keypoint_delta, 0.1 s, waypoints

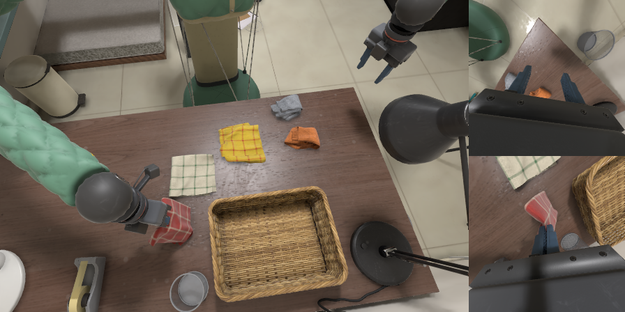R -187 610 89, 21 98 -4, 96 -22 -18, 3. L 401 557 514, 0 100 0, 57 0 -82, 60. Base. Camera 740, -1 92 40, 100 1 0

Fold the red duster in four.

R449518509541490495531486497 L501500500 B500500500
